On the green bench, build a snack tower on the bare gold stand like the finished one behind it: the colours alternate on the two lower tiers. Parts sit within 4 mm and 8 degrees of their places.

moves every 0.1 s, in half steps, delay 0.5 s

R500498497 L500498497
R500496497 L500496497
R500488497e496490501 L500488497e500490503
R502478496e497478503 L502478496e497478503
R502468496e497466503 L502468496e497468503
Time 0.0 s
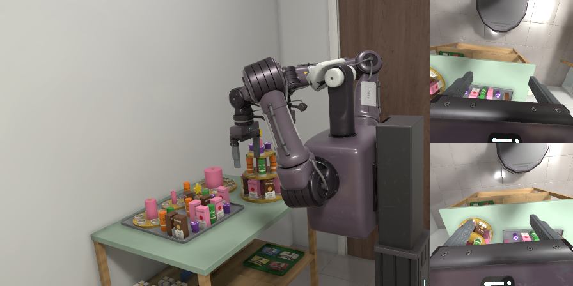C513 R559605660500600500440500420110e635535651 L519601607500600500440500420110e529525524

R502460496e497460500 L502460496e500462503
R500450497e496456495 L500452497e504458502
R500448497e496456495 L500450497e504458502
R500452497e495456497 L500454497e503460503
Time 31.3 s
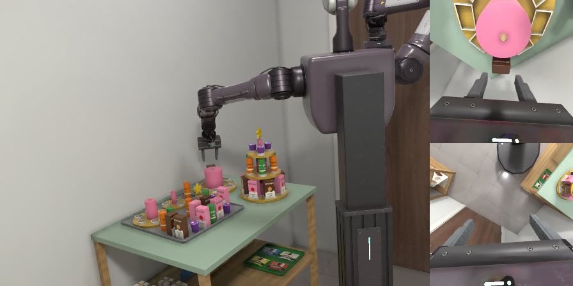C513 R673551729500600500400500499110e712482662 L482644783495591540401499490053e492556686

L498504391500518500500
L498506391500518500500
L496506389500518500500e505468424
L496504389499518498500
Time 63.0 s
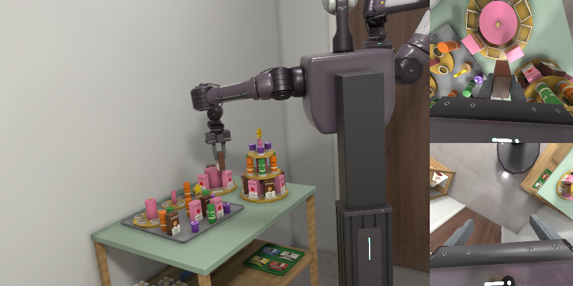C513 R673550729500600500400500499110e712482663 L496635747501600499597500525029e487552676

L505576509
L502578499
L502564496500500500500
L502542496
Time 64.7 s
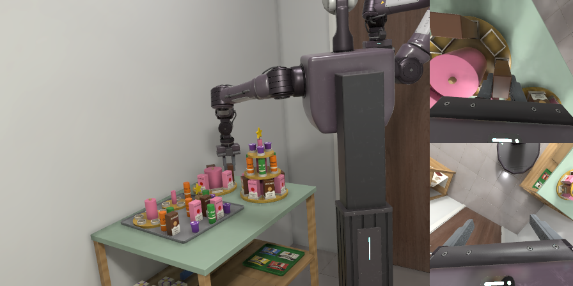C513 R673551729500600500400500499110e712481662 L505658770500600500599500513029e504558703

L500504497
hold
hold
L502496496500500500510
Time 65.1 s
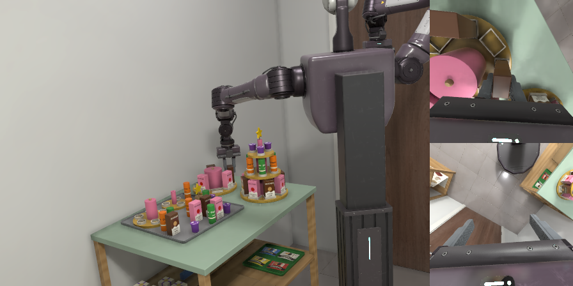C513 R673551729500600500400500499110e712481662 L506661770500600500599500513029e505559703

hold
L502496499
hold
hold
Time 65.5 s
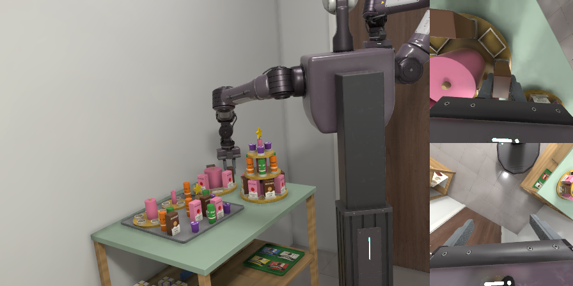C513 R673551729500600500400500499110e712481662 L506662770500600500599500513029e505560703

hold
hold
hold
L502500496
hold
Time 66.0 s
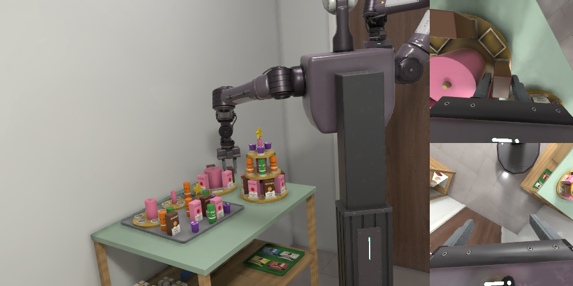C513 R673551729500600500400500499110e712481662 L505662770500600500599500513039e505560703

hold
L500472497
L500446497
L500426494
L499422487
L490438467497494500500
L480464443492488499515e475472471
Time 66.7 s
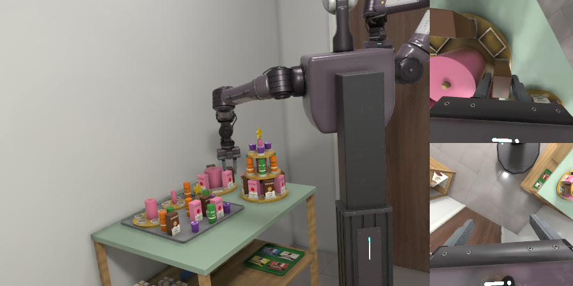C513 R673551729500600500400500499110e712481662 L506662770500600500599500513039e505560703

L470486420490482498500e467472459
L463500402489478496500e463482445
L459506392488478495500e464490441
L461506394488478495500
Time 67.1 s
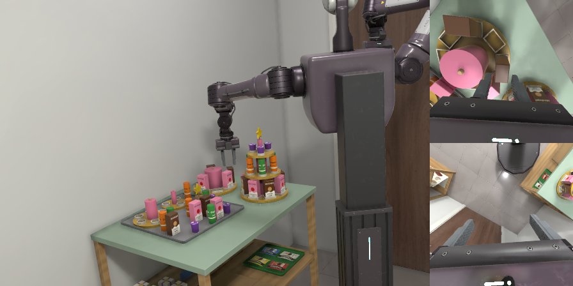C513 R673551729500600500400500499110e712481662 L505648769500600500599500513039e500554700

L462508395488476495500
L462508395488476495500
L462506395488478495500
L462506395488478495500
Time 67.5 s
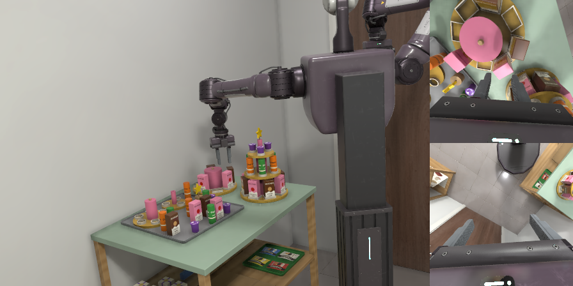C513 R673551729500600500400500499110e712482662 L498644753502600493597500526039e492548689

L463506397489478494500
L463506397489478494500
L462506395489478494500
L463506397491478492500
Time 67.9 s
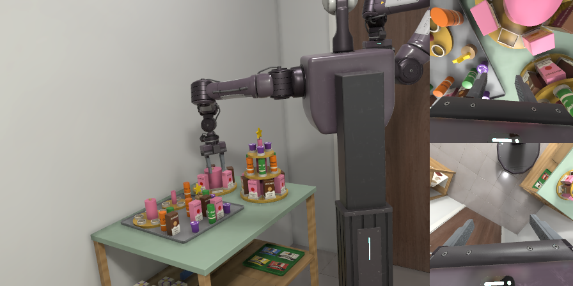C513 R672550729500600500400500499110e712482662 L489646730508599485590499543054e486547673

L463506397491476492500
L463506400491478492500
L467504410492480491500
L474502424493482492500
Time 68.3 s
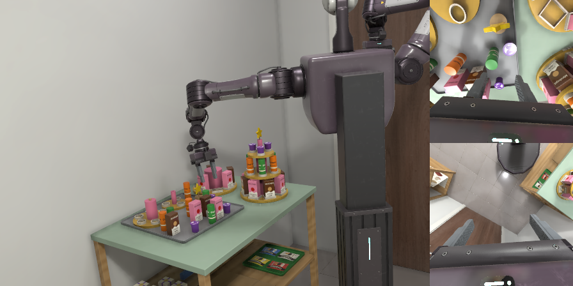C513 R672550729500600500400500499110e712482663 L480648708515596479582500557054e483546659

L481502445496488495500
L490502464497494497500
L497500481
hold
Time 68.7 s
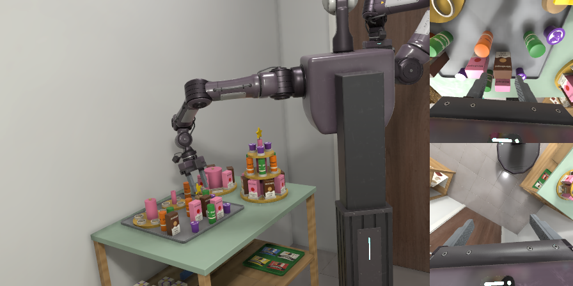C513 R672550729500600500400500499110e712482663 L471649685525594475571500571054e483544648

hold
hold
hold
hold
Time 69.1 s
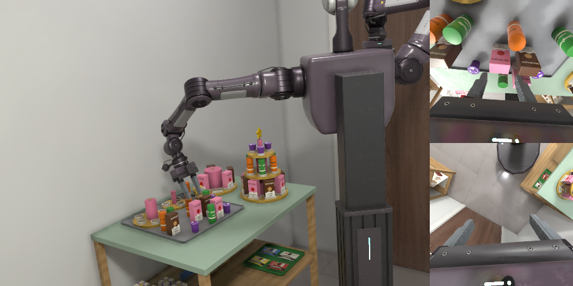C513 R672550729500600500400500499110e712482663 L466650673532591475563499577054e483543644

L503496497505500506500
L505496496509500513500e506494455
L506502492513502518500
L508512493517504520500
L506528495513502515500
L503540497508502509500
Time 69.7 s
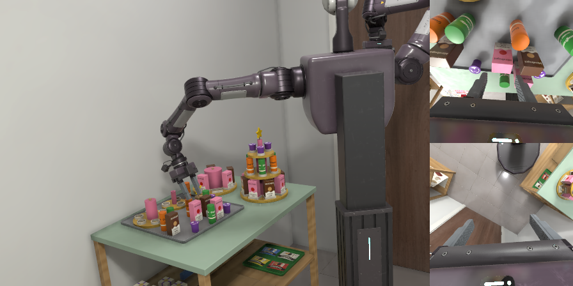C513 R672551729500600500400500499110e712482663 L466650672531591475563500577054e483542643

L500540500504502505500
L500532500501500502486
L502518499
hold
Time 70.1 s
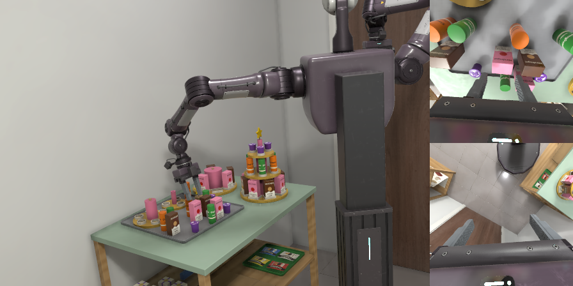C513 R673550729500600500400500499110e712482663 L467652671519597484565500576054e485540632

hold
hold
hold
hold
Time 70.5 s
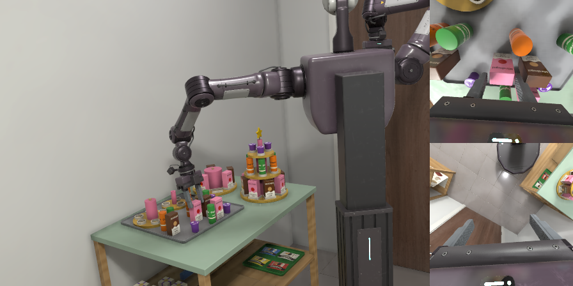C513 R672551729500600500400500499110e712482663 L467660671516598486565500576054e485541634

L502498499500500500496
hold
hold
L502474499
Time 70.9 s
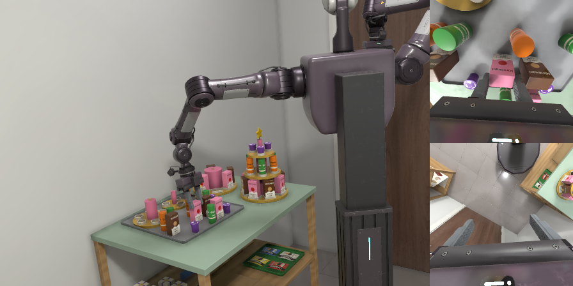C513 R673550729500600500400500499110e712482663 L467661671516598486565500576043e485541635

L502448499
L503432497e511490461
L503426497
L502440499
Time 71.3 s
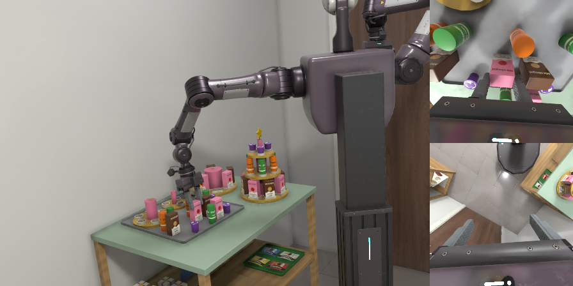C513 R672551729500600500400500499110e712482663 L467661671516598486565500576043e485541635

L503462497500500500500e505482493
L503482500e502484499
hold
hold
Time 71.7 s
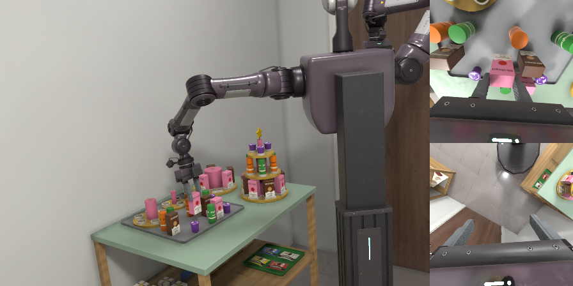C513 R672550729500600500400500499110e712482663 L467650671516598486565500576043e486539629

hold
L503476500500498500500e502490499
L505458509500496500500e501478504
L512458532500486500500e498478513
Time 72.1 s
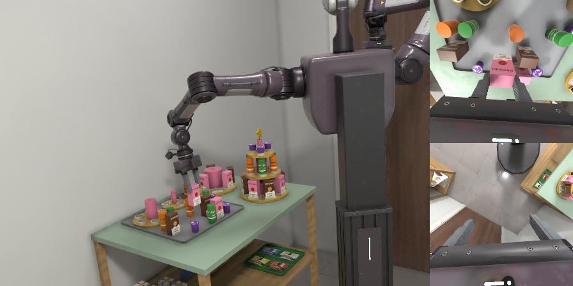C513 R673550729500600500400500499110e712482663 L467643671516598486565500576043e488536626

L519466555500476500500e492484531
L522478574500470500500e487490546
L525490584500466500500e485502550
L528494587500464500500e484522546
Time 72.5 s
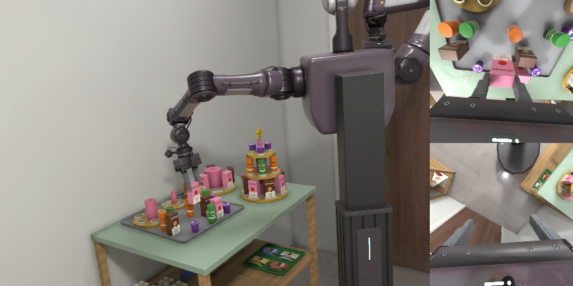C513 R672550729500600500400500499110e712482663 L467638672516598487564500577043e488534626

L527494586500464500500
L525492587503464500500
L527494586501464502500
L528492587500464500500
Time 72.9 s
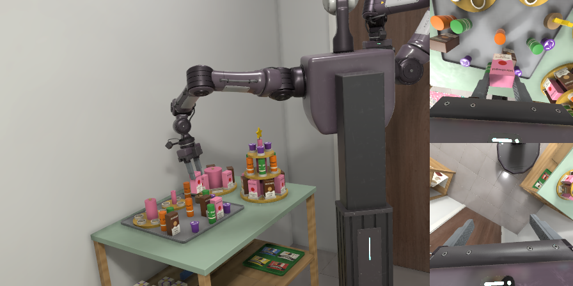C513 R673550729500600500400500499110e712482663 L471634685518598490549500587043e487531631

L526492588500464500500
L525494587501464502500
L525494587501464502500
L525492587502464499500
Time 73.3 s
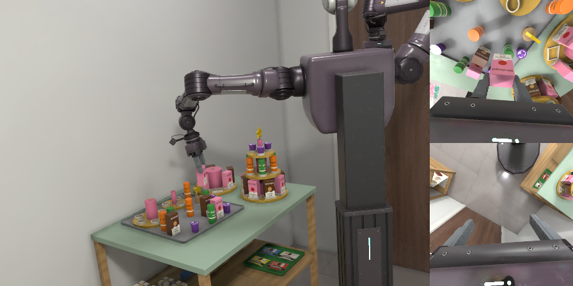C513 R672551729500600500400500499110e712482663 L477633705520598495523500597043e484536641

L527492586502464499500
L527494586501466502500
L525494587501466502500
L525492587500464500500
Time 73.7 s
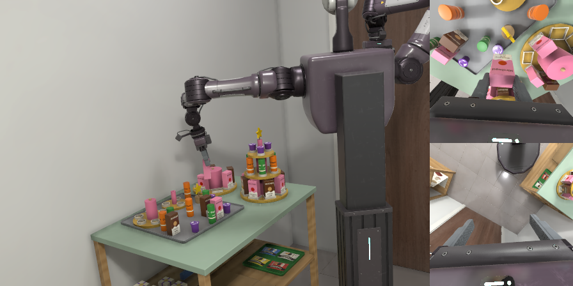C513 R672551729500600500400500499110e712482663 L482632724521598501495500600043e482543653

L525494584500464500500e522508574
L525494584501464502500e525496574
L524492585501464502500e530488577
L524494585500464500500e540492582
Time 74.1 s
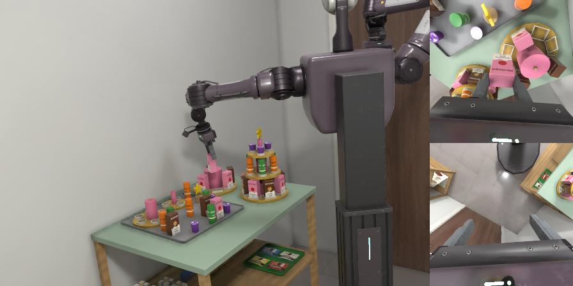C513 R672550729500600500400500499110e712482663 L488631744520598507469500595043e484548666

L524496585501464502500e545500580
L522510574501468502500
L517526559501474502500
L512550535500484500500
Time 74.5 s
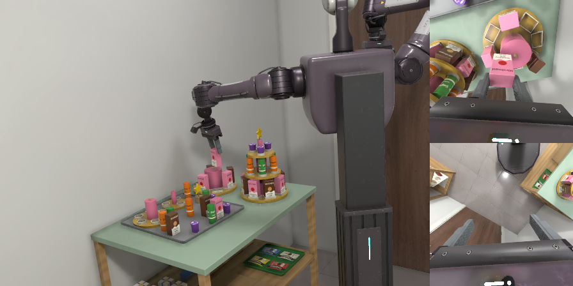C513 R672550729500600500400500499110e712482662 L493631764517598512443500582043e489551681

L507570515500492500500
L503576503
L502570499
L502550496
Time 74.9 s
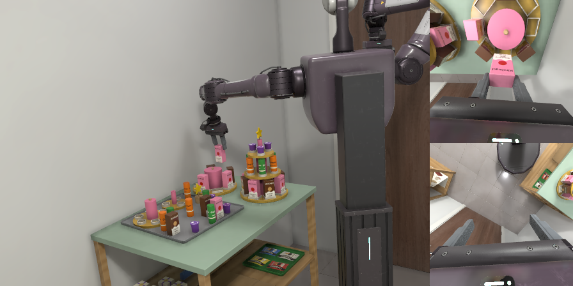C513 R673551729500600500400500499110e712482662 L498633783513598516423500564043e501551700

L502530496
L502512496
hold
L505496496
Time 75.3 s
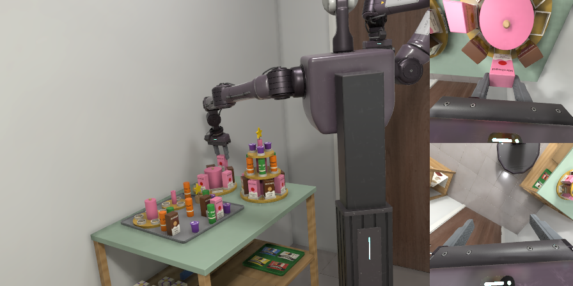C513 R672550729500600500400500499110e712482662 L499648786513598516421501561043e506557705

hold
hold
hold
hold
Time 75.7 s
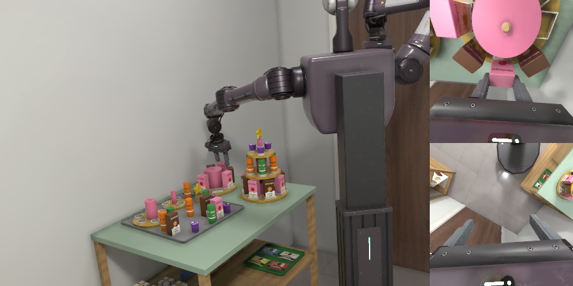C513 R673551729500600500400500499110e712482662 L498654786513598516421500561043e509561707

L505496493
hold
L503496495
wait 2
L502498499
L502500499
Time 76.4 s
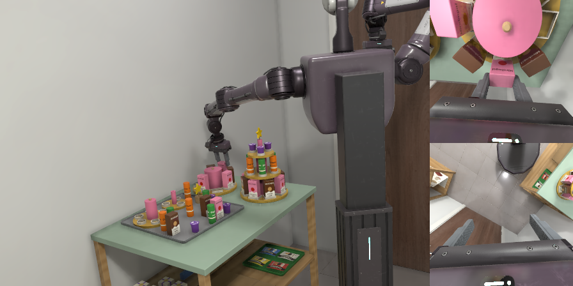C513 R673551729500600500400500499110e712482662 L499654786513598516421500561043e509561706

L503504497
L502506496
L502506496
L502506496
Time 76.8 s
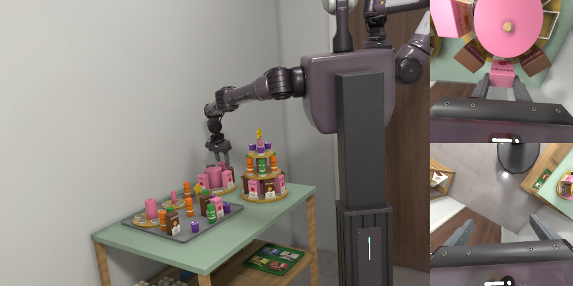C513 R673551729500600500400500499110e712482662 L499654786513598516421500561043e509561707

L503506495
L503506495
L505504496
hold
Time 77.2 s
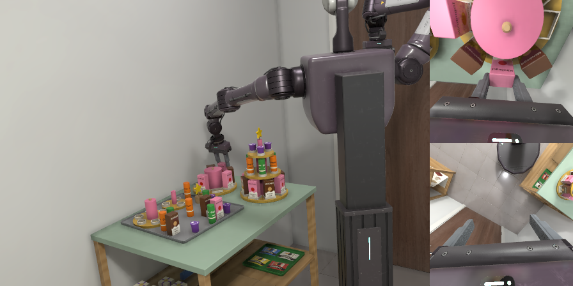C513 R673551729500600500400500499110e712482662 L499656786513598516421500561043e511562708

L502498496
hold
hold
hold
